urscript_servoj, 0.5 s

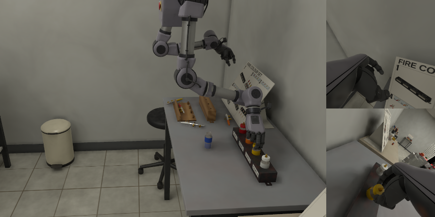R joints -10 8 85 -30 -79 102, 321 -432 92, 1 0 -100, -7 -100 0, 23, tips 15 26 124, 22 65 125, 5 63 125, -12 43 55, -28 40 51. L joints -23 1 124 -14 -58 63, 389 300 253, 36 -30 -88, -64 -77 0, 28, tips 15 -17 125, 23 -76 126, 5 -43 74, -11 -40 66, -27 -38 59. Torso joints 718. Base. Camera -200 -1620 826, 8 91 -42, 100 -8 1
servoj([-0.1767, 0.1354, 1.4850, -0.5159, -1.3852, 1.7788]) # right
rq_move(194) # right
set_thumb([0.015, 0.026, 0.124]) # right
set_index([0.022, 0.065, 0.125]) # right
set_middle([0.005, 0.063, 0.125]) # right
set_ring([-0.012, 0.043, 0.055]) # right
set_little([-0.028, 0.040, 0.051]) # right
servoj([-0.3993, 0.0213, 2.1638, -0.2525, -1.0185, 1.1037]) # left
rq_move(181) # left
set_thumb([0.015, -0.017, 0.125]) # left
set_index([0.023, -0.076, 0.126]) # left
set_middle([0.005, -0.043, 0.074]) # left
set_ring([-0.011, -0.040, 0.066]) # left
set_little([-0.027, -0.038, 0.059]) # left
set_torso([0.718])
set_base([0.000, 0.000, 0.0000])

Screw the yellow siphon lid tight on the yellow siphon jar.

servoj([0.1055, 0.1610, 1.2172, -0.2107, -1.8553, 2.5107]) # right
rq_move(234) # right
set_thumb([0.018, 0.059, 0.112]) # right
set_index([0.021, 0.050, 0.119]) # right
set_middle([0.005, 0.046, 0.117]) # right
set_ring([-0.012, 0.042, 0.056]) # right
set_little([-0.027, 0.039, 0.051]) # right
servoj([-0.4007, 0.0256, 2.1658, -0.2490, -1.0204, 1.1052]) # left
set_middle([0.005, -0.043, 0.073]) # left
set_ring([-0.011, -0.041, 0.066]) # left
